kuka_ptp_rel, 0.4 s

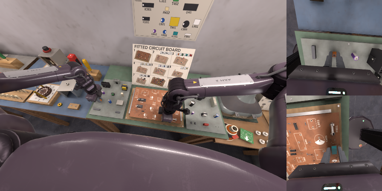R joints 91 29 -113 121 -70 -11 89, 336 -86 47, 0 0 -100, -100 0 0, 25. L joints 92 72 -119 104 -64 -6 30, 405 375 17, 0 0 -100, 100 -1 0, 12. Torso joints 747. Base. Camera 123 12 630, 51 8 -85, 15 -99 0

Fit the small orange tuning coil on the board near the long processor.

R: PTP_REL {A1 0.73, A2 0.62, A3 0.58, A4 1.02, A5 -0.70, A6 0.66, A7 0.46}
L: PTP_REL {A1 1.00, A2 0.57, A3 0.74, A4 1.01, A5 -1.68, A6 0.21, A7 0.51}
L: GRIP(7.7)
